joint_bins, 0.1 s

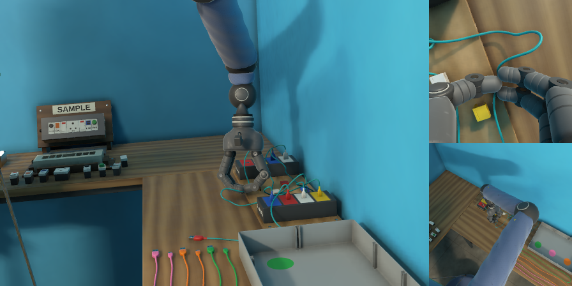R joints 84 9 -120 76 -72 3 9, 767 -45 20, -11 -21 -97, -86 51 -1, 0, tips 0 -10 159, 15 6 160, -15 6 160. Torso joints 866. Base. Camera 338 -1481 537, 23 94 -24, 96 -26 -6

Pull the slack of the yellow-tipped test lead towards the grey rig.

129 124 123 127 126 127 114 0 128 128 128 128 128 128 128 128 128 128 128 128 128
